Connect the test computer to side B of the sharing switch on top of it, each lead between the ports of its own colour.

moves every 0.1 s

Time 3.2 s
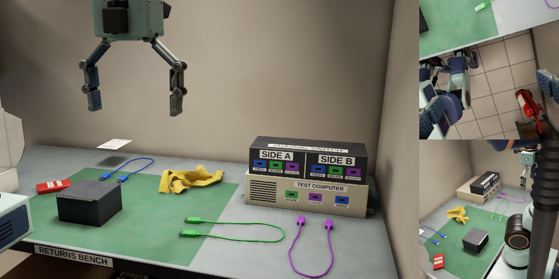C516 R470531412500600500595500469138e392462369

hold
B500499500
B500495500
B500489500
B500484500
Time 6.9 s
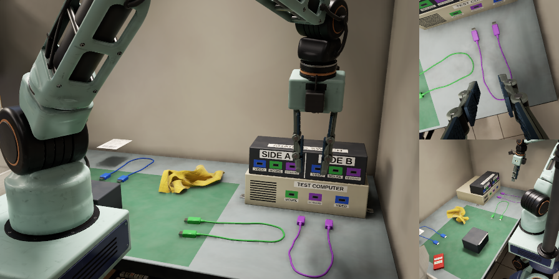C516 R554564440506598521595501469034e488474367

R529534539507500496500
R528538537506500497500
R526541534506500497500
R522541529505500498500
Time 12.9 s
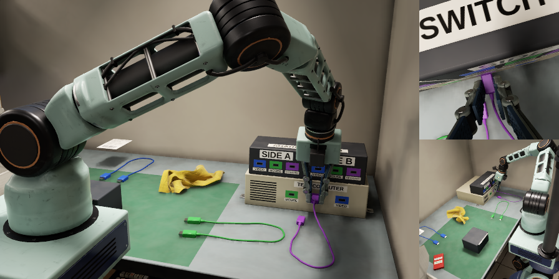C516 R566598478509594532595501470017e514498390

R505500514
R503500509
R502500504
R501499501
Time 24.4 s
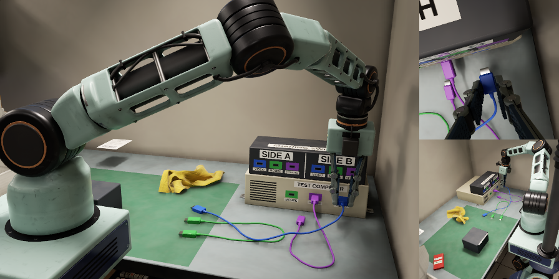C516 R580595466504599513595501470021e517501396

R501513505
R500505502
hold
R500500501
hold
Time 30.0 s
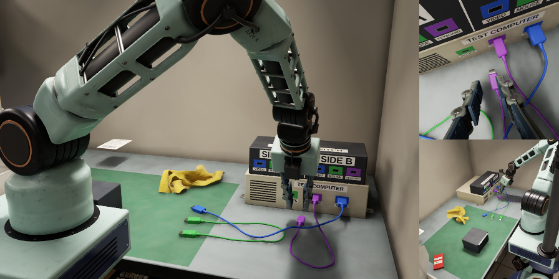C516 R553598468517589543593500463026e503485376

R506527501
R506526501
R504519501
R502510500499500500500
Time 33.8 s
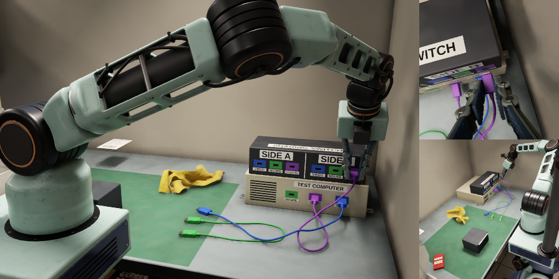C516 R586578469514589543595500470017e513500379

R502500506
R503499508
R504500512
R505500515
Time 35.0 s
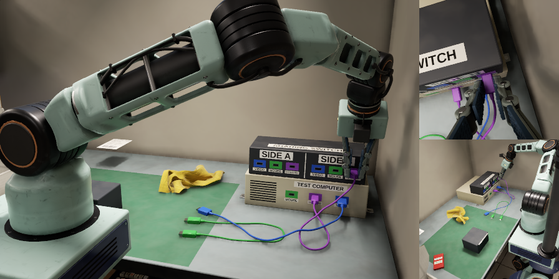C516 R587578471514589542595500470017e514500382

R499499499
hold
hold
R500499500500500500511
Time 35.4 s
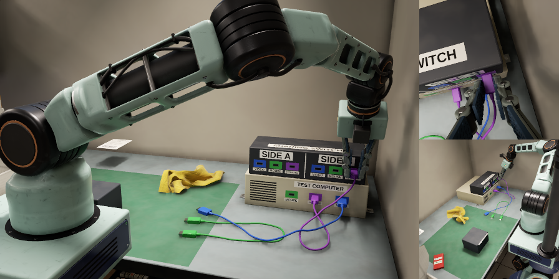C516 R587578471514589543595499470017e514500381

hold
R500500500
hold
hold
hold
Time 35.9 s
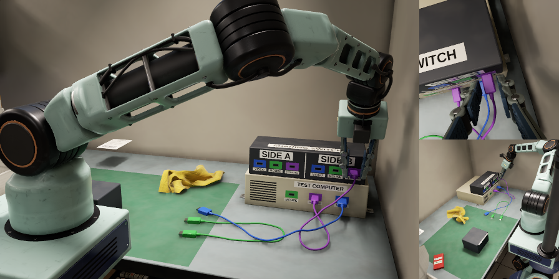C516 R587578471514589543595499470028e514500381

hold
hold
R499494497
R496487494
R486480492500497500500
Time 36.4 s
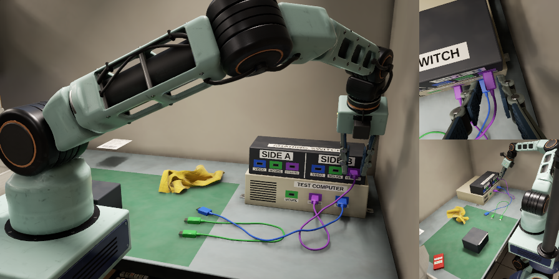C516 R585575469514589543595499470028e513499380

R474478493500494500500
R458487499499488501500
R447500507498483501500
R442507511497479501500
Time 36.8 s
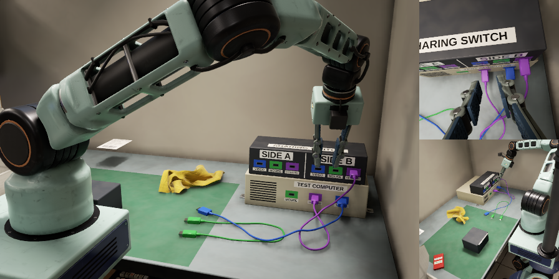C516 R566571470505590543599499489028e508493373

R442506511497477501500
R442505511498475501500
R442506511498474500500
R443506511497473500500
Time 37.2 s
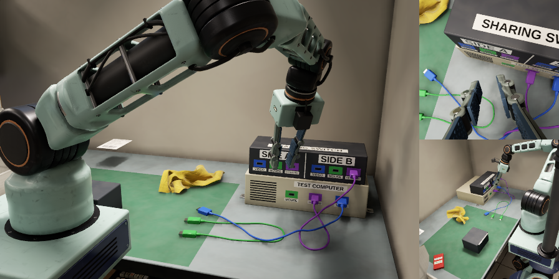C516 R541573475491592539596499527028e506492371

R443506511497473500500
R444509510498474500500
R443513510498475500500
R446519510498477499500
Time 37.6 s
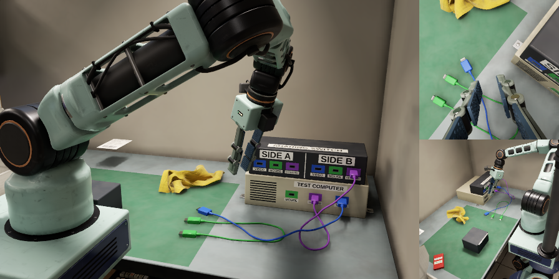C516 R517578479479593530580499561028e508493375

R451526510498480499500
R459531508499484500500
R470531506499488500500
R480525503499493500500
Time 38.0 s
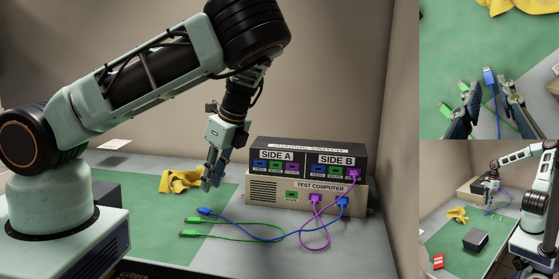C516 R500591482474594522564500577028e513497383

R488517502500498500500
R495508501
hold
hold
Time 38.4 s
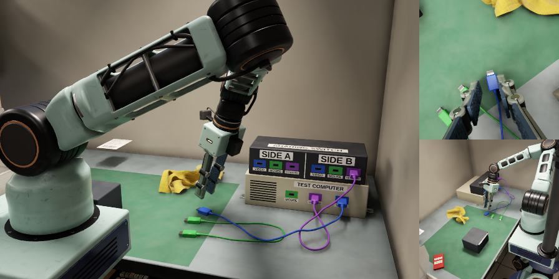C516 R498594483474594522564499577028e514498385

R501506500500500500508
R502514500
R502523501
R502528501
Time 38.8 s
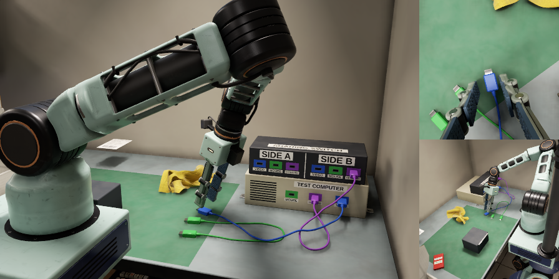C516 R499600483474594522564500577036e515501386

R501524501500501500500
R500515500
R500507499
hold
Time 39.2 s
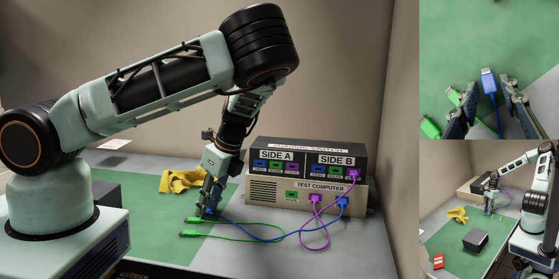C516 R499607483474594522564500577036e517504388

hold
R500501500500500500464
hold
hold
hold
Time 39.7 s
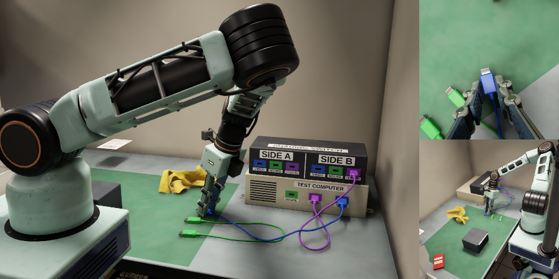C516 R499607483474594522564500577021e517504388

hold
hold
hold
hold
R503493499
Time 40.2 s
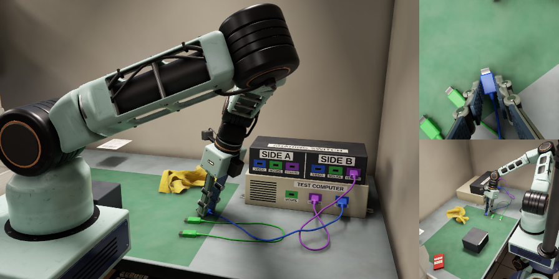C516 R499607483474594522564500577021e517504388

R505483499500501500500
R508469497500505500500
R512457497500511500500
R515449495500517500500
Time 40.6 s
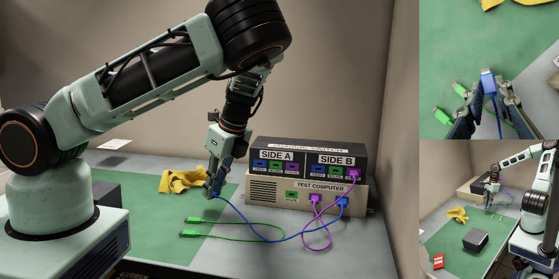C516 R503595482476594524570499571021e513497383

R520446494500522500500
R529454491500525501500
R539464489500527501500
R547478487500528501500
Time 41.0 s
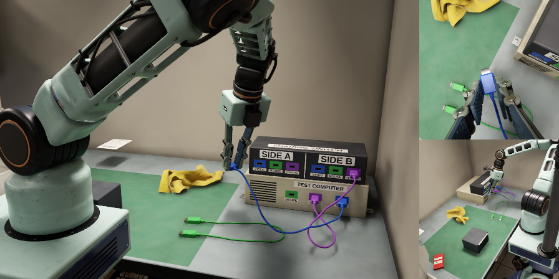C516 R518573477488594532593500536021e502484375

R552491485500528500500
R554498484500527499500
R555500483500527499500
R558501483499526499500
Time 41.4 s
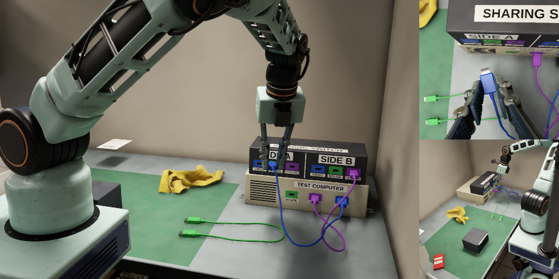C516 R541572470501594535600500496021e498481373

R559502485499524499500
R555507493500519499500
R545512501500514499500
R529513508500508499500
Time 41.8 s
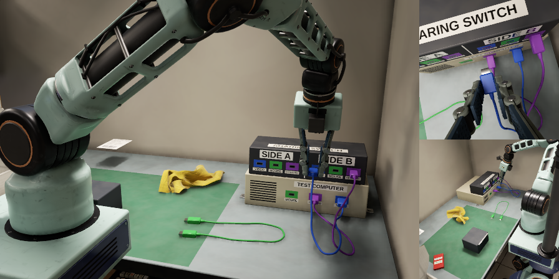C516 R563576468509594533596501470021e503484378

R513511512
R503507508
hold
hold
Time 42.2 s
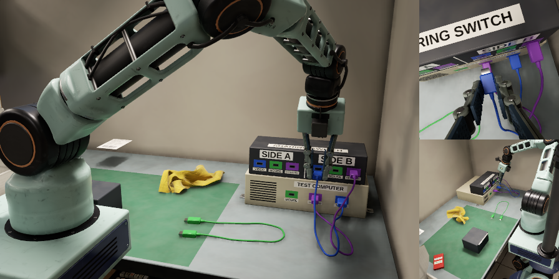C516 R565578471511594533595500470021e506486381

hold
R500500501
hold
R500500502
R501500504
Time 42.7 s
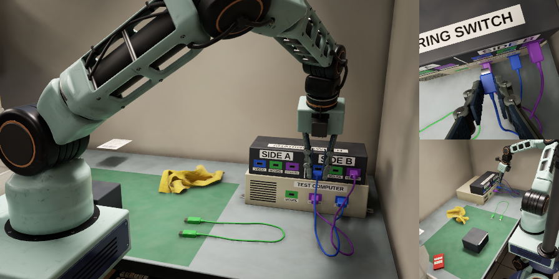C516 R565578471511594533595500470021e506486382

R502500506
R502500507
R502500507
R503500507
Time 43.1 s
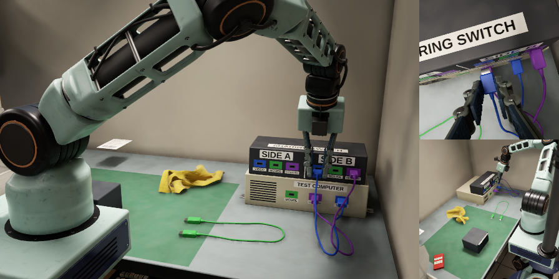C516 R566578474510594533595500470021e507487384

R502500506
R502500505
R502500506
R502500507
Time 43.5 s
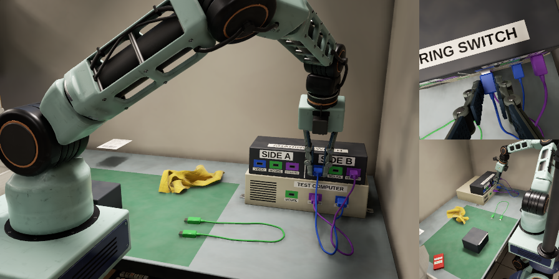C516 R566578476510594532595500470021e508488386

R503500510
R504500514501500499500
R505500516
R506500517
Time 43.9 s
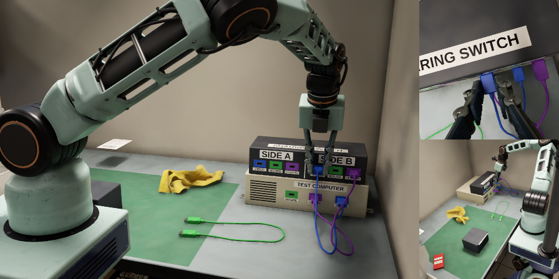C516 R567578478510595531595500470021e509489389

R505500516
hold
R504500513
R503500507
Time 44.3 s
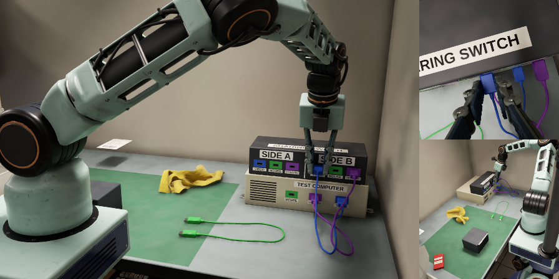C516 R567578478509595530595500470021e510489389

R501500503
R500500500
R500500499
hold
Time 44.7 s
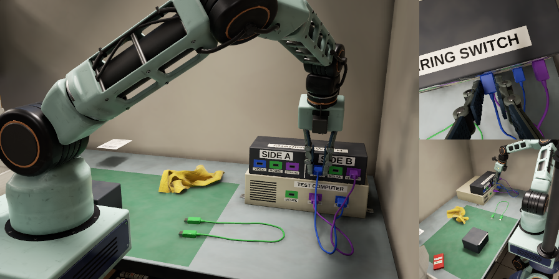C516 R567578478511594533595500470021e509488387

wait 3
R500499498
hold
hold
R500499499500500500511
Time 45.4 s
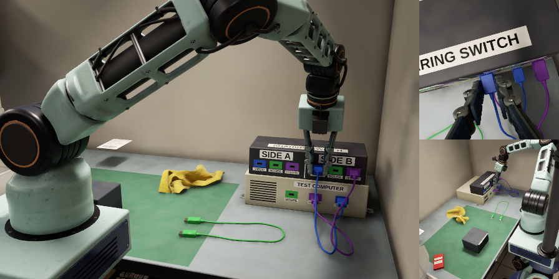C516 R567578478511594533595500470021e509488387

hold
R500500499
hold
hold
hold
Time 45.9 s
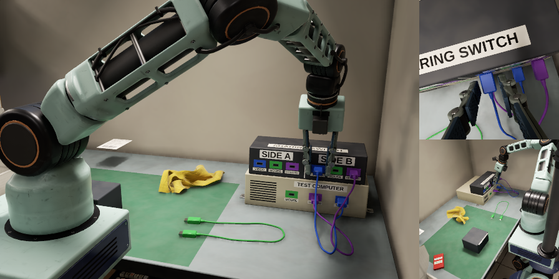C516 R567578478511594533595500470032e509488387

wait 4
R500500501
R500500502
hold
hold
hold
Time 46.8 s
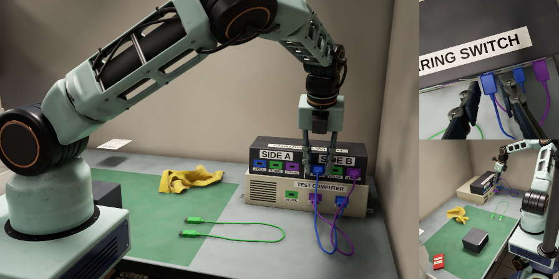C516 R567578478511594533595500470032e509488387

R499493497
R496485494500499500500
R485479489500494500500
R471479485500488500500
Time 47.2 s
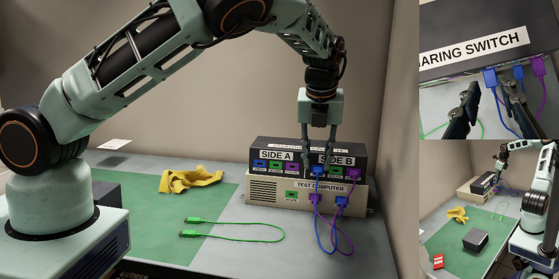C516 R565574476510594533596499471032e506486384

R460489484500481500500
R454500487500475501500
R454505489500472501500
R458505490500472501500
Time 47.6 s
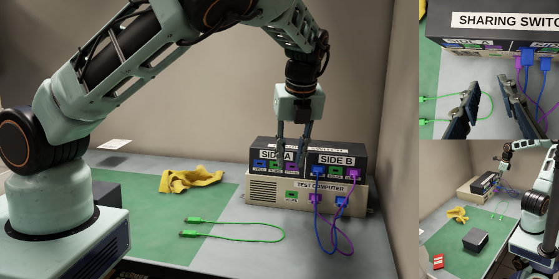C516 R546571469499594535600499507032e501485372

R460506490499472501500
R462505491499472501500
R463505492500472501500
R463504491500472501500
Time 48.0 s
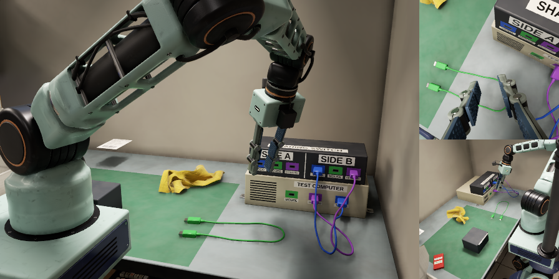C516 R529573465485594531588499547032e502490366

R463505490499472501500
R464505491499473501500
R463507491500472501500
R462510489500472500500
